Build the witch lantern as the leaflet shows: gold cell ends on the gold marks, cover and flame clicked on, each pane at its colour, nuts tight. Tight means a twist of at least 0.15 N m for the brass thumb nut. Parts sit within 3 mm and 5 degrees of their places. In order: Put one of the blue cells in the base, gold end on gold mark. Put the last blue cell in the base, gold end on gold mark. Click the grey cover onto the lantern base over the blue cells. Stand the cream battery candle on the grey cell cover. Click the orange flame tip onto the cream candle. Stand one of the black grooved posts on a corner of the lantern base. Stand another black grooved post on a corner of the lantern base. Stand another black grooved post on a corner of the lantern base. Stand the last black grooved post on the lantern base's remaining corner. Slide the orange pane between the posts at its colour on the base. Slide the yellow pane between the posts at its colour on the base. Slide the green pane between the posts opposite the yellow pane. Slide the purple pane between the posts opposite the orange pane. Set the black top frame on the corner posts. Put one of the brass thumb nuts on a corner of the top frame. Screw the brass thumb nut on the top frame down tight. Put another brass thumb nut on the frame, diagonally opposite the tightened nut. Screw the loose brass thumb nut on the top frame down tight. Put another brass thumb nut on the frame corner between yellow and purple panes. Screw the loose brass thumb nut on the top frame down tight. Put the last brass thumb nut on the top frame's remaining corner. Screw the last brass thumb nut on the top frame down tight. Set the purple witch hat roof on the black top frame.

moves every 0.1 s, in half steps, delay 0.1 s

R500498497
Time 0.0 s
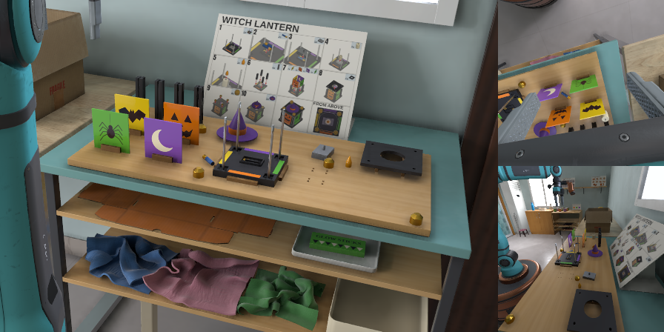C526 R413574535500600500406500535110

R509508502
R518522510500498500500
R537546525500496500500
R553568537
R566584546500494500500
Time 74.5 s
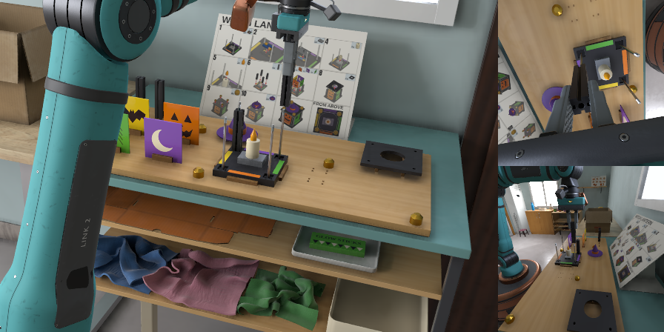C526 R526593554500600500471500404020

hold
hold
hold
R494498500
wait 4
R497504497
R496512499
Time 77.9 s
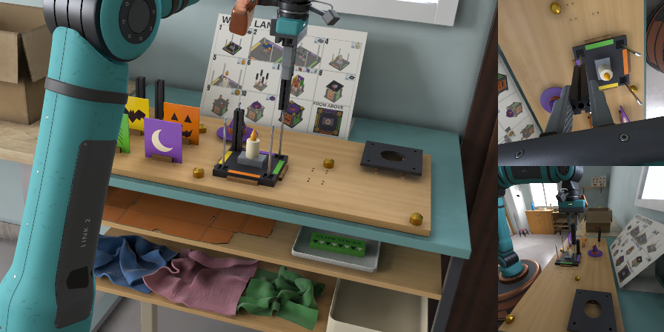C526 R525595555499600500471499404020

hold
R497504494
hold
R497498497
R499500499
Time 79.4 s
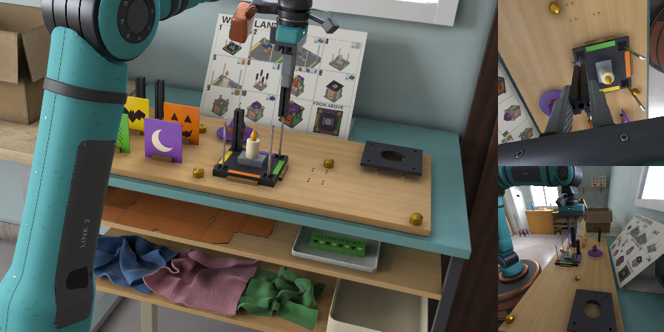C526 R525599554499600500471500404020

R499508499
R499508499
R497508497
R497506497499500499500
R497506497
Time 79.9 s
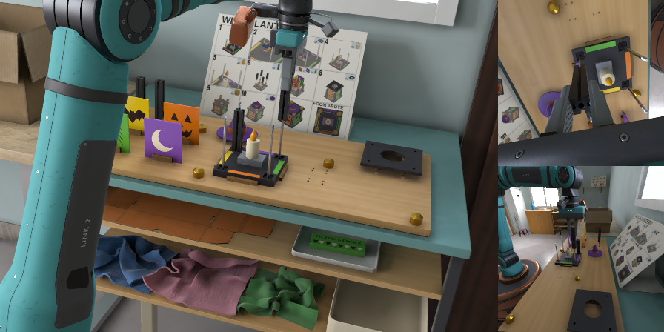C526 R525601554499600500471500404020

R499506499
R499506499
R499506499
R499506499
R499506499
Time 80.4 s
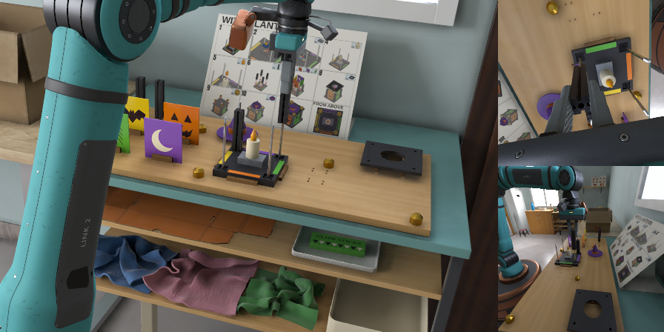C526 R525603554499600499471499404020

R499506499501500501500
R497508497
R497508497
R497508497
R497506500
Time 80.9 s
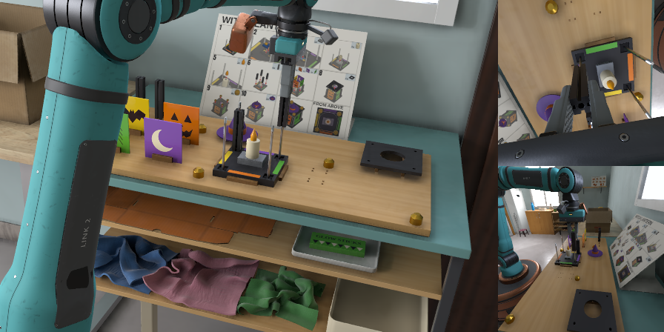C526 R525605554499600500471500404020

R497506500
R499506499
R497508497
R497508497
R497506497
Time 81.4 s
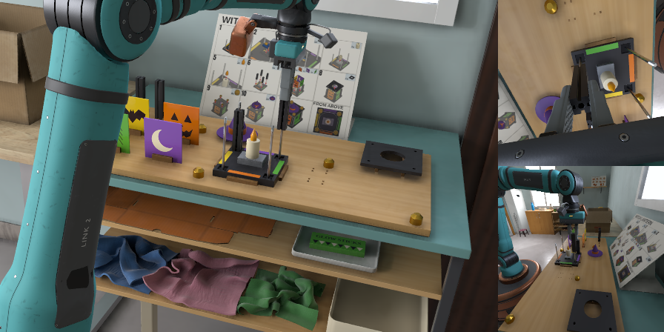C526 R525607554499600500471499404020

R499506499499500501500
R499506499
R499508499
R497506497
R497506497
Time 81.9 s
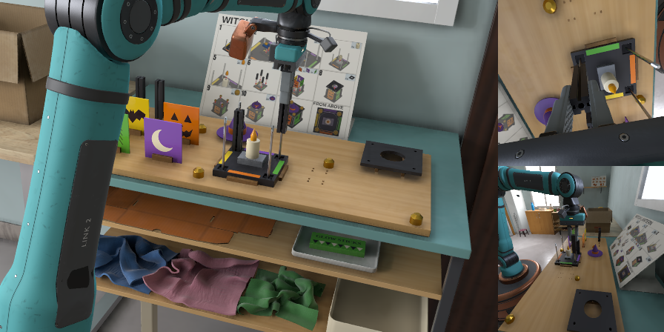C526 R525609554499600499471499404020

R499506499
R499506499
R499508499500502500500
R499506499
R497506500
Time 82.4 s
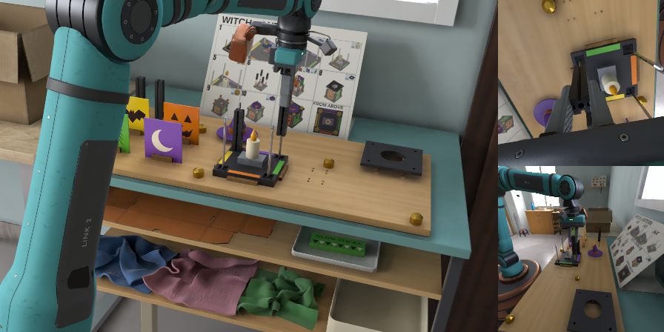C526 R525611554499600499471499404020

R497506500
R497508500
R497508497
R497506497
R497506497
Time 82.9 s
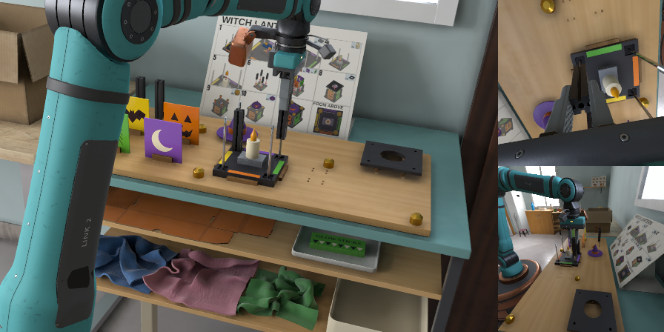C526 R525613554499600499470499405020

R499506499499500501500
R499508499
R499508499
R497506497
R497506497
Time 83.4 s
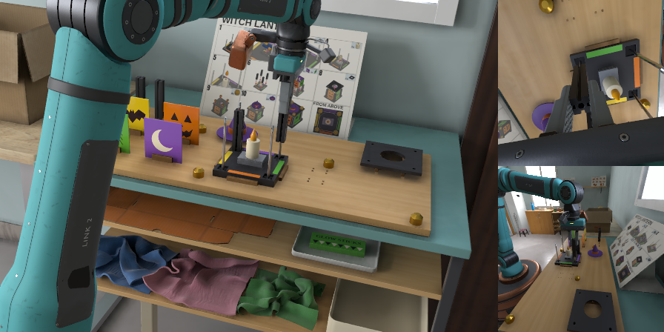C526 R525615554498600499470499405020

R497506497
R499508499
R499506499500500500500
hold
hold
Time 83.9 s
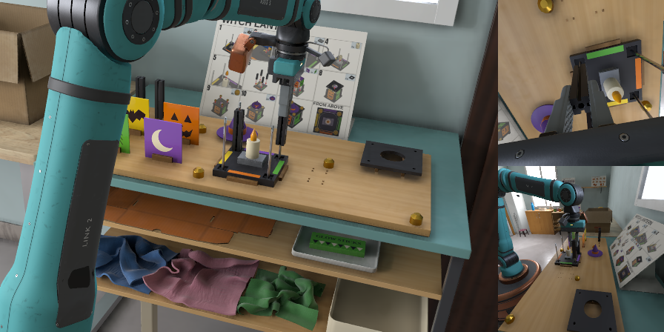C526 R525617554498600499470499405020

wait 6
R497496500500500503500
hold
hold
hold
R497498497
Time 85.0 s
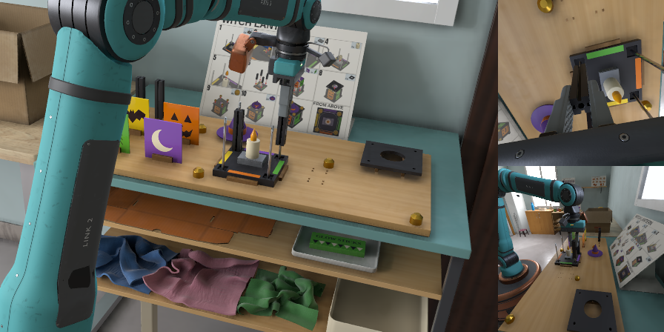C526 R525617554498600499470499405020

R497498497499500501500
hold
R497498497497500500500
hold
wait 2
R497516497499498499500
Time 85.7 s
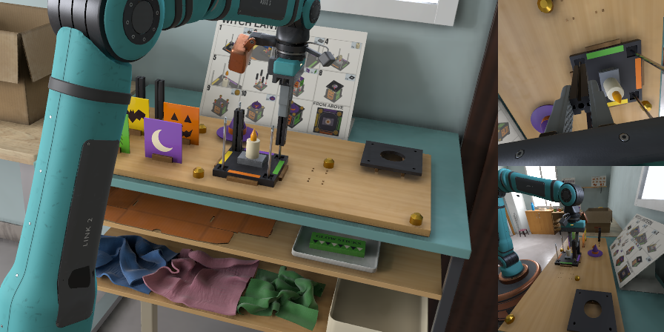C526 R525617554498600499470498405020

R497532497500498497500
R497544497
R498544496
R498538496
R498530496
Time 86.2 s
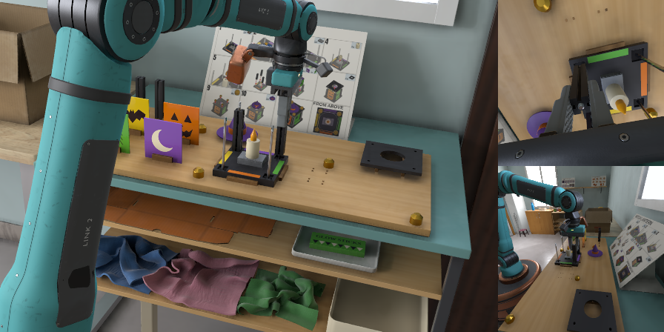C526 R525623554500600499471499404020

R497518497
hold
hold
hold
R499500499499500501511
hold
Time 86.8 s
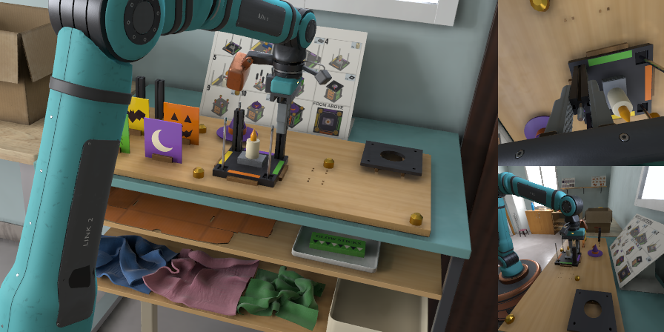C526 R525627554500600500471500404020

hold
hold
hold
hold
R496474499
R493448502
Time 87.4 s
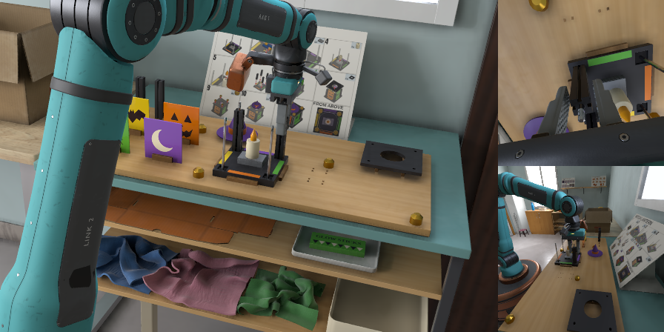C526 R525627554499600499471499404031

R479416514
R462400527
R436408550
R413430567
R398460580
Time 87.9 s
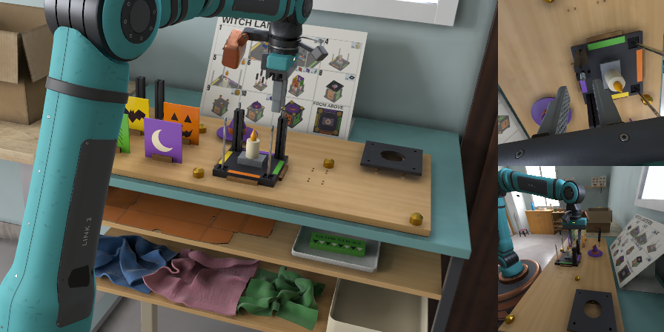C526 R520613558499600499471499404031

R390486586
R388502588
R387512586500500500503
R387516586
R387518586
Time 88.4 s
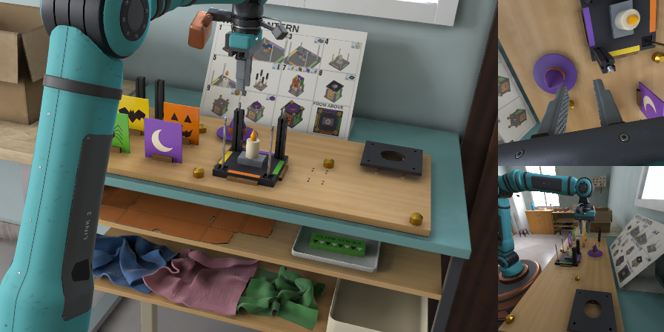C526 R499609575500600498471498404034

R388518588
R387518586
R387520586
R387518586503500500500
R388520588
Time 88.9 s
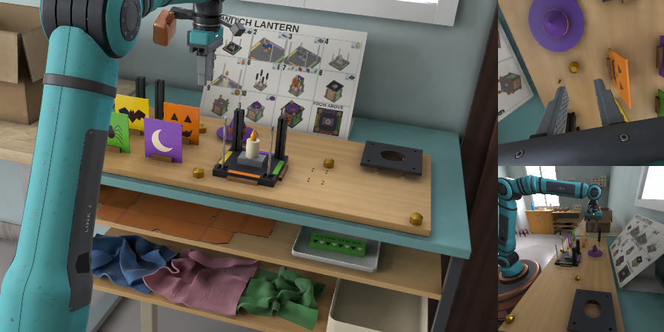C526 R477613592500600498471498404034

R390518586
R396518582
R406516571
R425512556
R445506542
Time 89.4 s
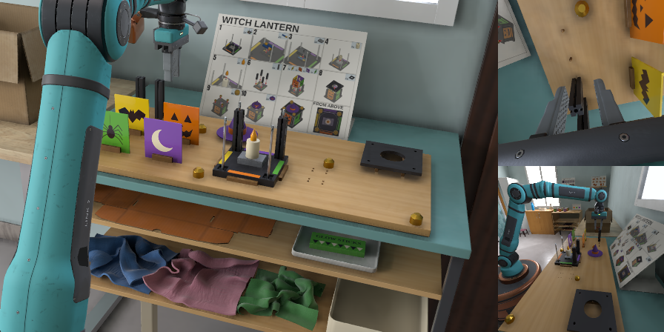C526 R455617609501600499471499404034

R467502524
hold
R496498502500502500500
hold
hold
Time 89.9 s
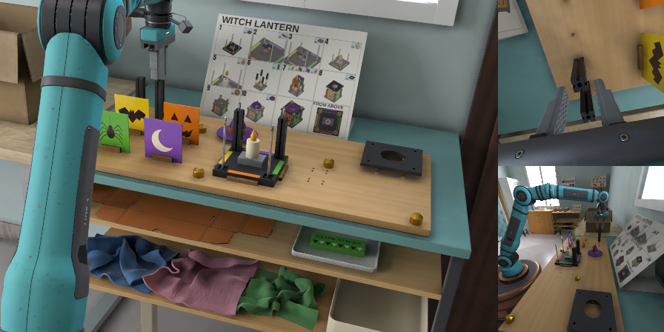C526 R448619615500600499471499404034

hold
R504512498501498501500
R506526497
R506542497
R503548497
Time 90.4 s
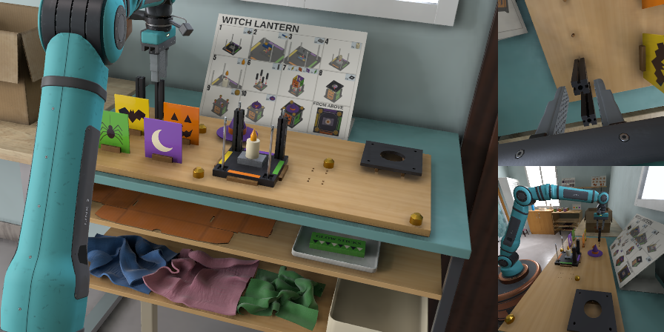C526 R448621615500600499471499404034

R501542499
R501532499
R501518499
hold
hold
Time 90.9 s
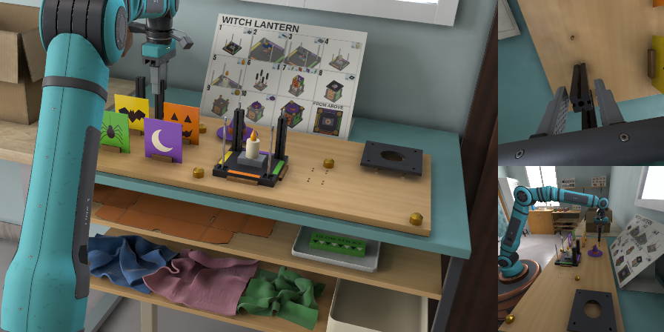C526 R448629615500600499471499404034

hold
hold
hold
R501496496
R504496496
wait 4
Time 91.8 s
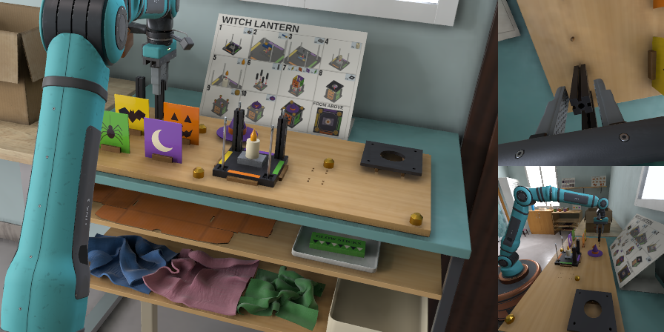C526 R448629615500600499471499404034

R501496496501500501467
hold
hold
R501498499
hold
hold
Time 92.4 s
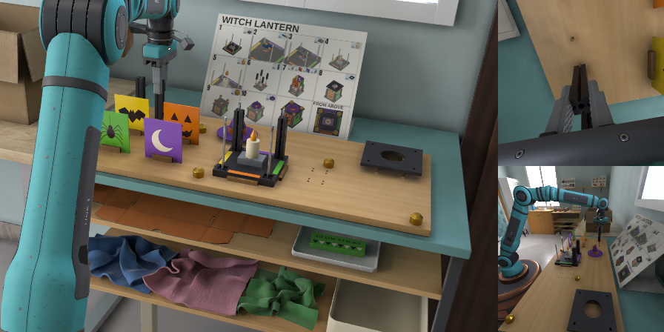C526 R448629615500600500471500404020

hold
R501474499
R503448494
R510416480
R521396462
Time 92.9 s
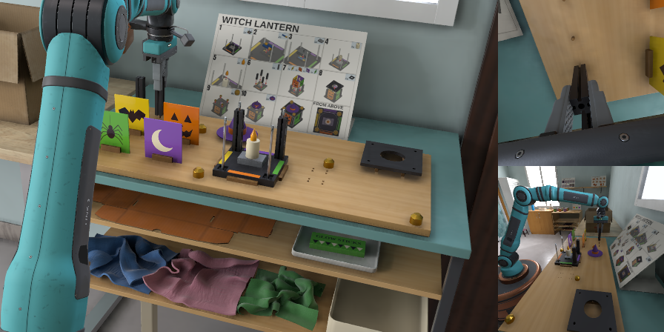C526 R449625615500600500471500404020

R536396436
R548406414
R559422397
R562436386
R566446382
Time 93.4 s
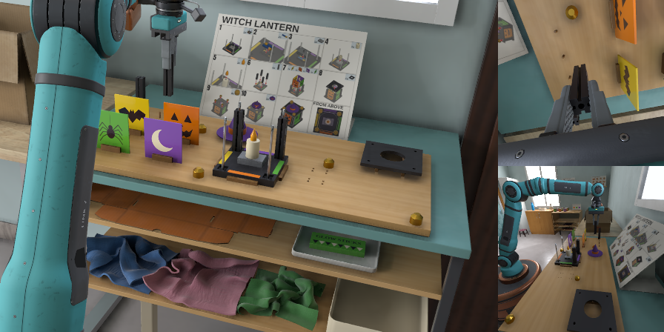C526 R457607601499600500471500404020

R568450381
R568454381
R568454381
R566456379
R568456378
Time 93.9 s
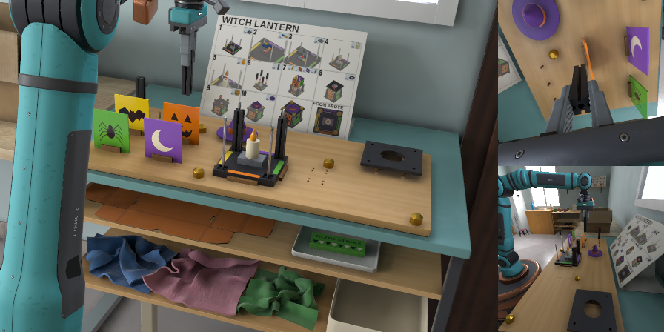C526 R470598577499600500471500404020

R568456378
R568456378
R568460378
R566468379
R562486386
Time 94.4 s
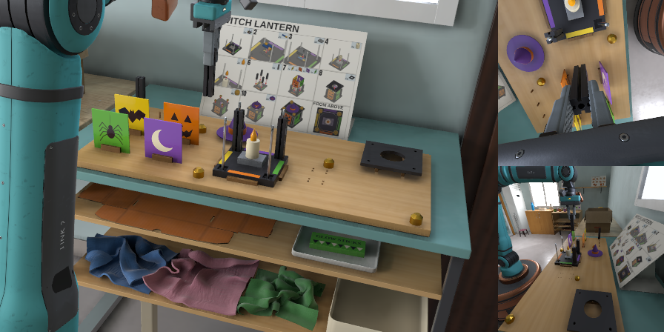C526 R484590553499600500471500404020

R556504400
R540520429
R523530459
R509526481
hold
